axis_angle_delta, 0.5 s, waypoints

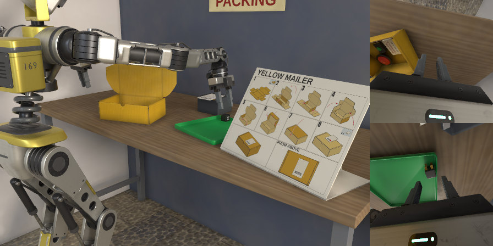R 569 -454 72, -7 -25 -97, 97 -26 0, 51. L 358 139 139, 20 -6 -98, 27 96 0, 26. Base. Camera -771 -1086 438, 81 51 -29, 53 -85 -1

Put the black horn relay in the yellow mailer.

right position: 0.0 0.0 -3.9; rotation: 0.01 0.01 -1.00 2.1
base: 0.0 0.0 0.0
